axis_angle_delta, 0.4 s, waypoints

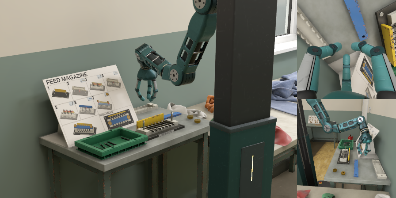R 538 -14 107, 0 0 -100, -69 72 0, 26, tips 0 -21 153, 18 11 152, -18 10 153. Base. Camera -1305 1194 707, 81 -53 -27, -55 -83 0

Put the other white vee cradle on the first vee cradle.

position: -0.3 0.2 0.2; rotation: -0.15 -0.98 0.10 0.2; gripper: 2.6; thumb: 0.0 0.0 0.0; index: 0.0 0.0 0.0; middle: 0.0 0.0 0.0
base: 2.1 0.0 -2.8
